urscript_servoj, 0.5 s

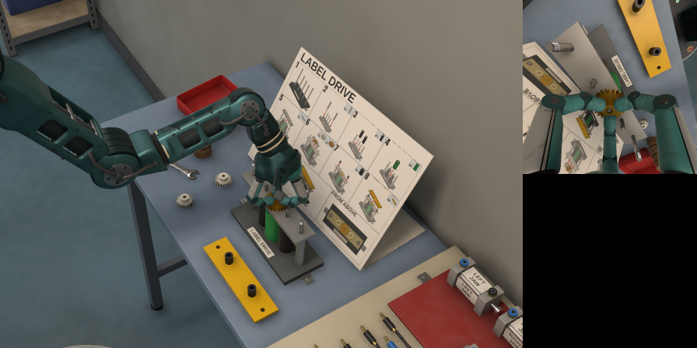R joints 11 25 79 -31 -79 -128, 542 -146 129, 0 0 -100, -44 90 0, 14, tips 0 -16 136, 13 8 136, -14 8 136. Torso joints 839. Base. Camera -37 -922 1263, 39 56 -74, 82 -57 1
servoj([0.1903, 0.4366, 1.3853, -0.5481, -1.3827, -2.2390])
rq_move(230)
set_thumb([0.000, -0.016, 0.136])
set_index([0.013, 0.008, 0.136])
set_middle([-0.014, 0.008, 0.136])
set_torso([0.839])
set_base([0.000, 0.000, 0.0000])

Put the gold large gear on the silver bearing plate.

servoj([0.1902, 0.4362, 1.3824, -0.5489, -1.3805, -2.2371])
rq_move(209)
set_thumb([0.000, -0.022, 0.135])
set_index([0.019, 0.011, 0.136])
set_middle([-0.019, 0.011, 0.135])
set_base([0.000, 0.000, 0.0002])
